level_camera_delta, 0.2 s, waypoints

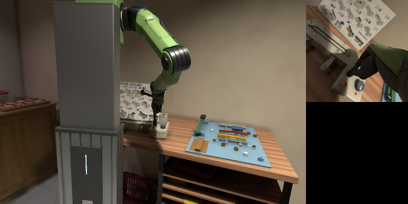R 24 304 1067, 0 100 1, 7 -1 100, 0, tips 14 38 123, 17 50 123, 7 43 71, -10 40 63. Base. Camera 1235, 1 20 98, 100 -4 0

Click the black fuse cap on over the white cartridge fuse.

R503518493500502500500t501504499i500501501m500500499r500501499 B500500500
